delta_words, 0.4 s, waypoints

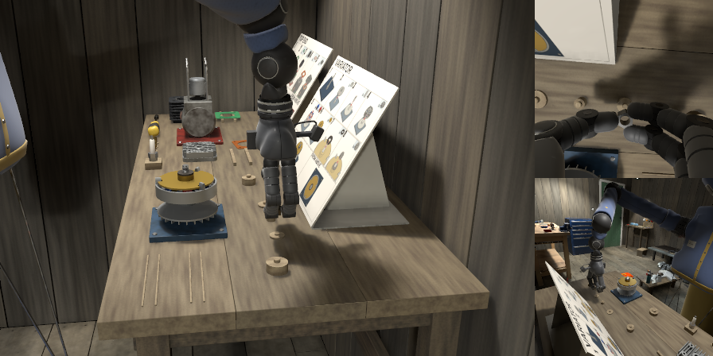R 17 407 953, 2 100 0, 15 0 -99, 7, tips 0 -18 158, 15 13 160, -15 11 160. Base. Camera 456, 0 34 94, 100 0 0

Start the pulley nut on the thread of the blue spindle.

R left 28 up 81 away 6 ccw 10 close 7t500505498i500496498m500497499 B500500500
